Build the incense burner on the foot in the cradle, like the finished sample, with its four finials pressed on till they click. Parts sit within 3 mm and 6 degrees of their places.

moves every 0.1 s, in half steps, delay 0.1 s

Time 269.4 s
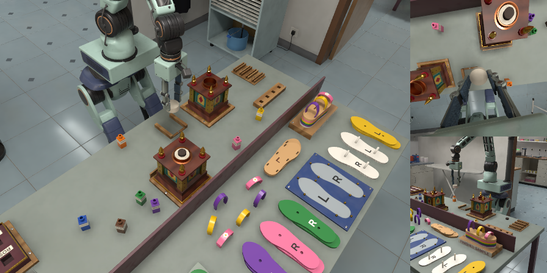C549 R484681455500600499443499418047e440567518

R556482588
R557484587
R558486589
R558488589
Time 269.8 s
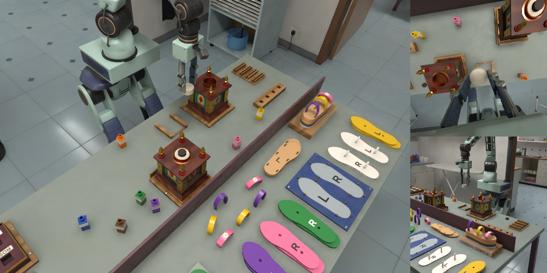C549 R497678475500600499443499418047e437565524

R558492589
R558500589
R556510586
R553528582
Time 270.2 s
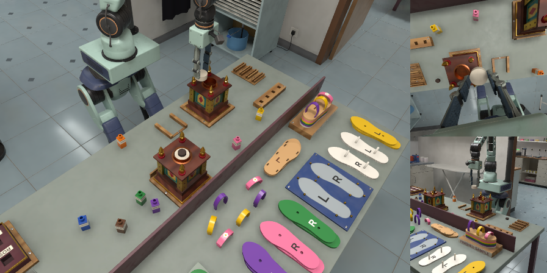C549 R510678495500600499443499418047e439566527

R545542568
R528546543
R511538516
R502520504
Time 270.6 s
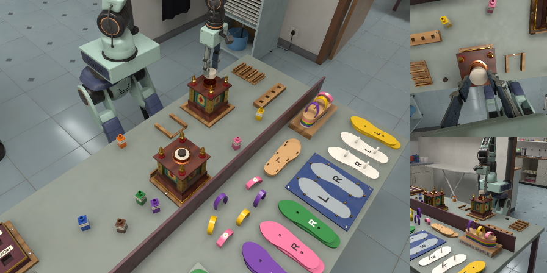C549 R516687505500600499443499418047e447568527

R500506500
hold
hold
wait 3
R501512498
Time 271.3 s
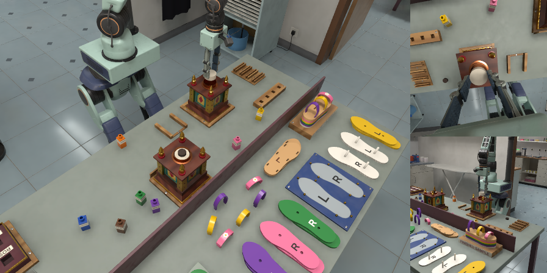C549 R516687505500600500443500418047e447568527

R501524498
R501526498
R500522500
R500518500
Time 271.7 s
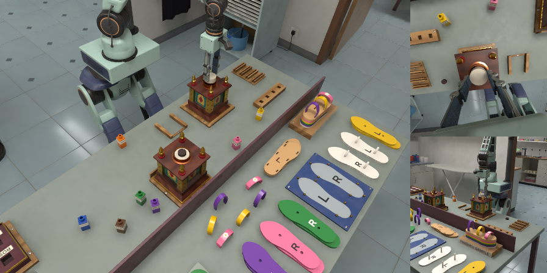C549 R517692504500600500443500418047e450569527

R500518500
R498518499
R498518499
R500512500
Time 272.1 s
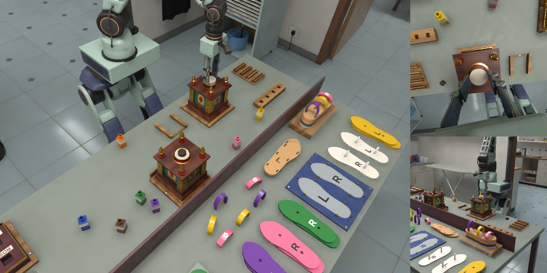C549 R516696504500600500443500418047e453570526

hold
hold
R500500500500500500512
hold
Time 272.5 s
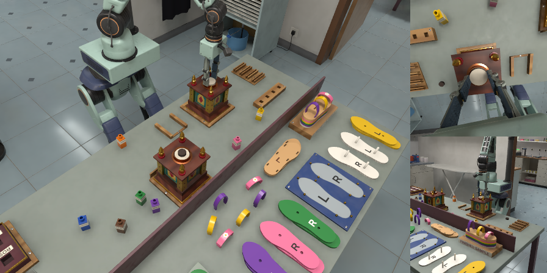C549 R516697504500600500443500418049e453570526

hold
hold
hold
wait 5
R500480500
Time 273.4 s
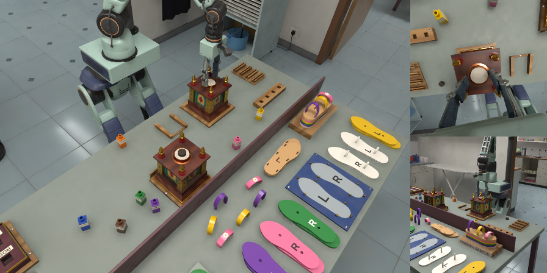C549 R516697504500600500443500418060e453570526

R501460503500500500482
R505444515
R512444531
R524454557
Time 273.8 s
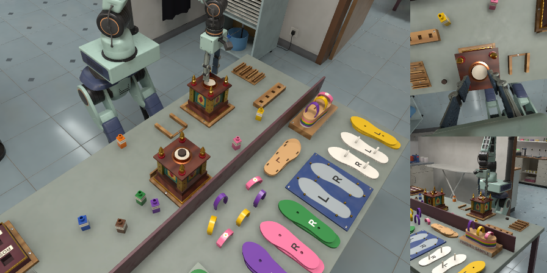C549 R517688506500600500443500418041e447568528

R531472580
R537486593
R537498593e524510529
R536508595
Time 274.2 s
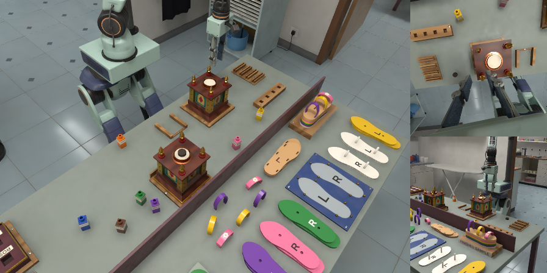C549 R524682524500600499443499418042e449568533

R537518593
R536534587
R533550581
R525566567
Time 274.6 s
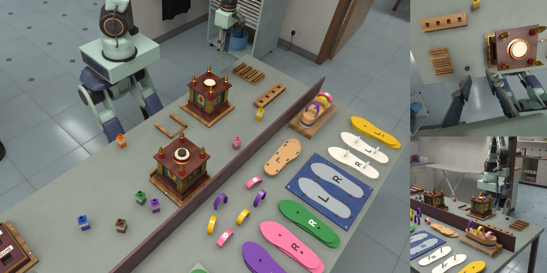C549 R532688544500600499443499418042e459573539

R522578553
R515590537
R509596524
R504594512
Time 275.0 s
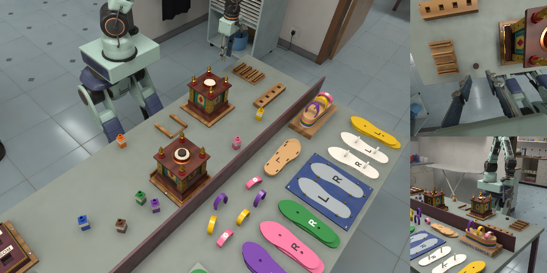C549 R536706554500600499443499418041e471581544

R503590507
R501568503
R500542500
R500520500
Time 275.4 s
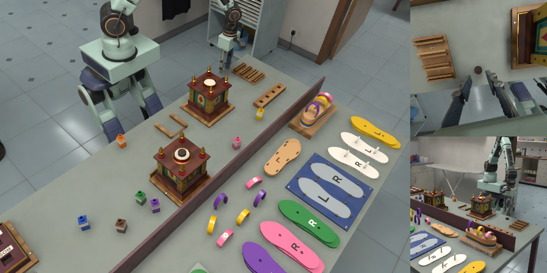C549 R537723556500600499443499418041e480588546

hold
hold
hold
hold
hold
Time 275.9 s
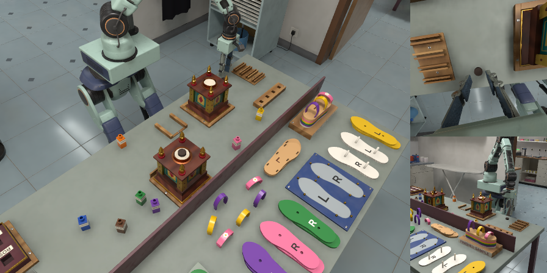C549 R537725556500600500443500418042e480588547

hold
R503512499
R504524498
R504536498
R500540500
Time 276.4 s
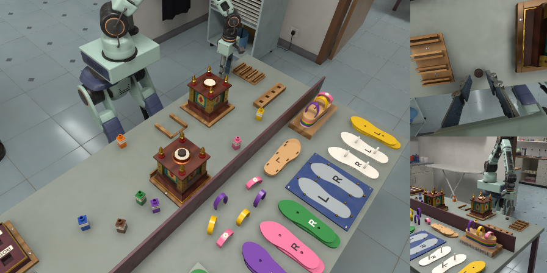C549 R538730555500600500443500418041e483591547

R500532500
R500520500
R500510500
hold
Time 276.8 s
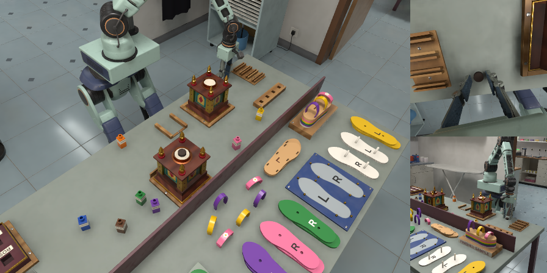C549 R538735555500600500443500418041e486594547

hold
R500500500500500500480
hold
hold
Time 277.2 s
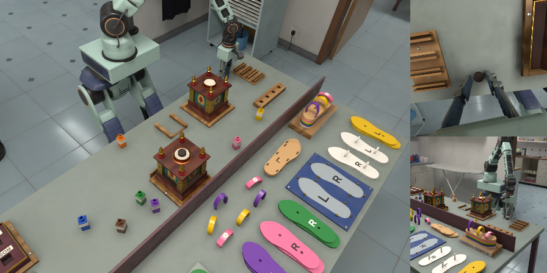C549 R538735555500600500443500418028e486594547

hold
hold
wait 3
R500480500
R500458500
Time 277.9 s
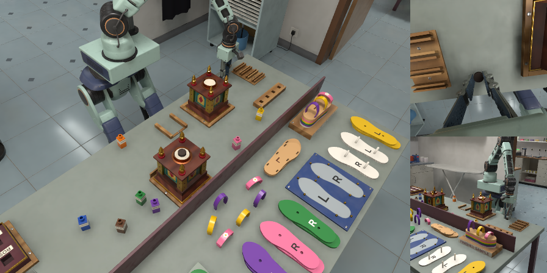C549 R538733555500600500443500418026e485593547

R499432497
R498416496
R495406492
R492404486
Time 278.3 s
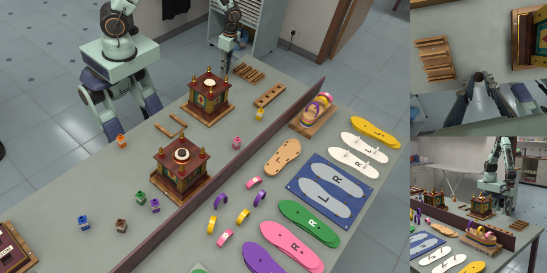C549 R537716555501600500443500418026e475584545

R491404476
R488408467
R482418456
R476426443
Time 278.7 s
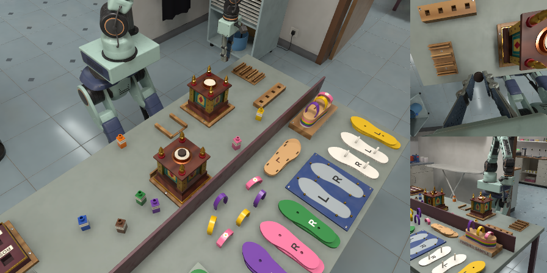C549 R534696547501600500443500418026e462575540

R471440428
R467456419
R468470415
R464482413
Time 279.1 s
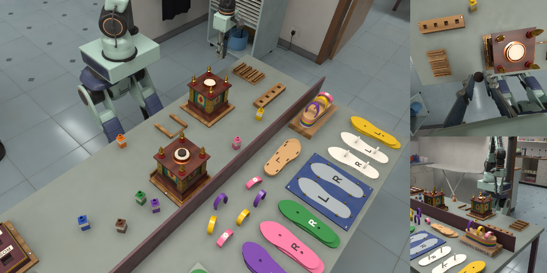C549 R527685530501600500443500418026e452569533

R464492410
R464500410
R467516416
R472528427
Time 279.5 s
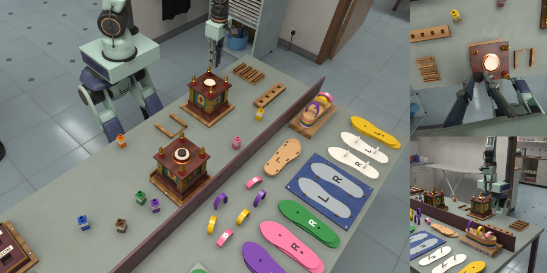C549 R519685511500600500443500418026e447568529

R482534456
R493532481
R497520493
hold
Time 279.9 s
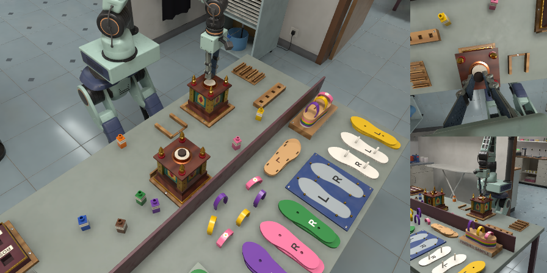C549 R517692505500600500443500418026e450569527

R500500500
hold
hold
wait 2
R500512500
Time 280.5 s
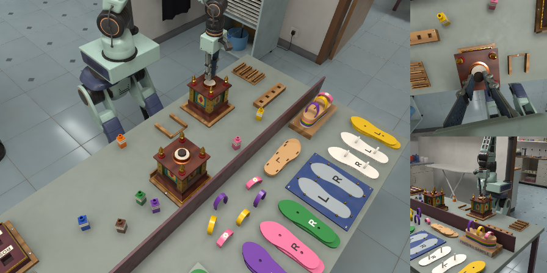C549 R516692505500600500443500418026e450569527

R502524501
R502526501
R500520500
R498512499
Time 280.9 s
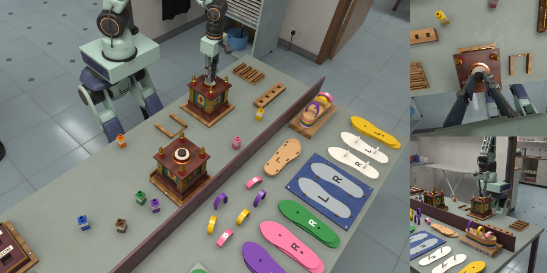C549 R517696505500600500443500418026e453570526

hold
hold
hold
R500498500500500500513
hold
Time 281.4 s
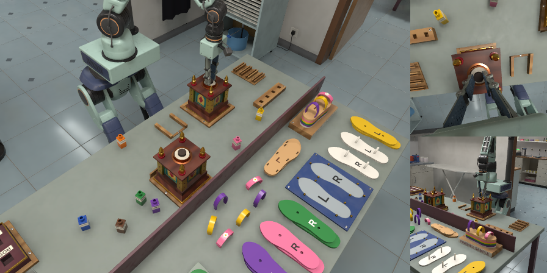C549 R517697505500600500443500418026e453570526

hold
hold
hold
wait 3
R500482500
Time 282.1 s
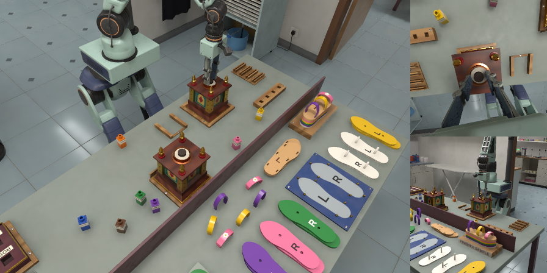C549 R517697505500600500443500418039e453570526

R500468500
R499474502e490494513
Re501500517
R502500501
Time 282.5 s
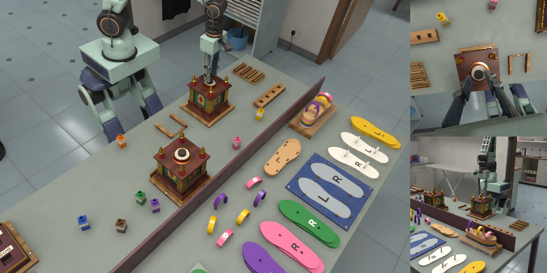C549 R516692505500600500443500418039e451569529

R500484500500500500540e494498510
R500450500500500500540
R493424507500500500540
R481416516500500500540
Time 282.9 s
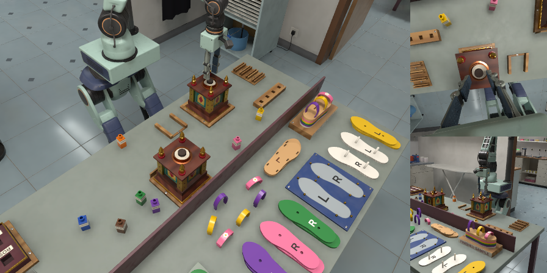C549 R517685505500600500443500418057e445567530

R465426530500500500540
R452446544500500500540
R450470544501500503540
R460488534501500503532
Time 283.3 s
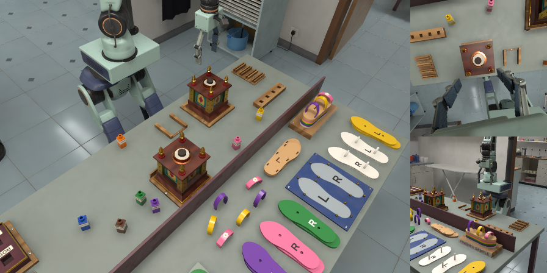C549 R508671512501600499442500418113e428564530

R475498522
R489500510
hold
hold
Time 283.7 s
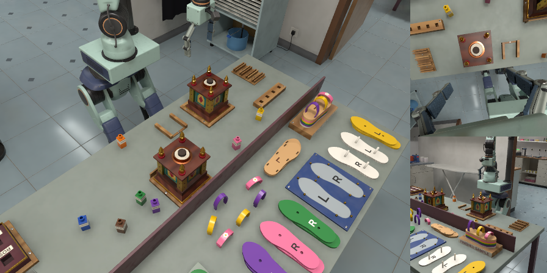C549 R504670516500600500442500418138e425564530

R500500500
hold
hold
hold
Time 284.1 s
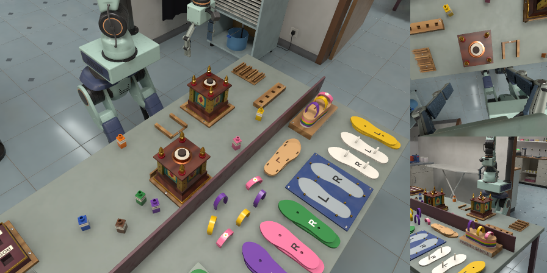C549 R504670516500600500442500418138e425564530

hold
hold
hold
hold
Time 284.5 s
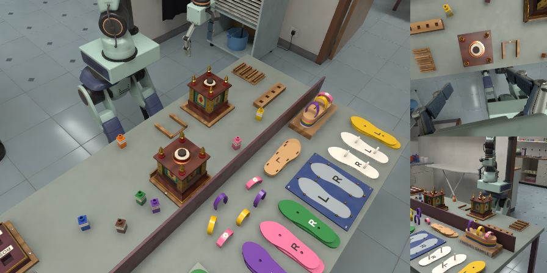C549 R504670516500600500442500418138e425564530

done
